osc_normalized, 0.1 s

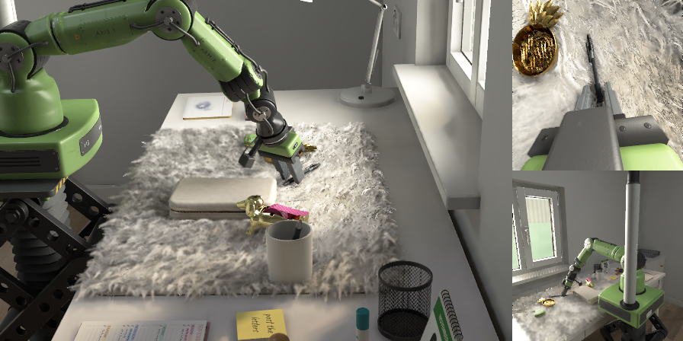R 558 116 18, 27 37 -89, 81 -59 0, 26. Camera 601 -1466 697, -7 92 -39, 100 6 -5

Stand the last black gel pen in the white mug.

[0.000, 0.000, 0.000, 0.000, 0.000, 0.000, 0.78]
